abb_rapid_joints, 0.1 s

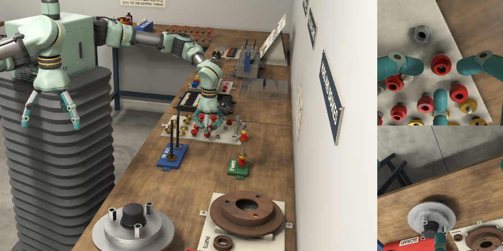R joints 107 70 -83 117 -126 136 121, 383 -369 284, 1 0 -100, 55 84 0, 142, tips 0 -82 147, 71 41 147, -71 41 147. L joints 76 45 -89 88 -129 96 -56, 536 291 31, 0 0 -100, 34 -94 1, 41, tips 0 29 132, 25 -15 133, -25 -14 133. Torso joints 418. Base. Camera 1246 -1190 776, -43 81 -40, 87 49 3
T_ROB_R: MoveAbsJ [106.7,70.2,-83.0,117.3,-125.9,136.4,121.5], vmax, fine, tool0;
T_ROB_R: g_MoveTo 142.1;
T_ROB_R: Set_thumb [0.0,-81.8,146.7];
T_ROB_R: Set_index [70.7,40.8,146.7];
T_ROB_R: Set_middle [-70.7,40.8,146.7];
T_ROB_L: MoveAbsJ [76.3,45.5,-89.1,87.5,-128.5,96.2,-56.4], vmax, fine, tool0;
T_ROB_L: g_MoveTo 41.2;
T_ROB_L: Set_thumb [0.0,28.9,132.5];
T_ROB_L: Set_index [24.5,-14.5,132.9];
T_ROB_L: Set_middle [-24.8,-14.1,132.9];
Set_torso [417.8];
Set_base [0.0,0.0,0.0];

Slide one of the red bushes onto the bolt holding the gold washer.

T_ROB_R: MoveAbsJ [107.5,70.0,-83.2,116.9,-126.0,137.2,120.8], vmax, fine, tool0;
T_ROB_L: MoveAbsJ [76.5,45.5,-89.1,87.5,-128.4,96.4,-56.5], vmax, fine, tool0;
T_ROB_L: g_MoveTo 38.4;
T_ROB_L: Set_thumb [0.0,26.9,132.5];
T_ROB_L: Set_index [22.5,-13.5,131.9];
T_ROB_L: Set_middle [-22.8,-13.1,131.9];
Set_torso [413.1];
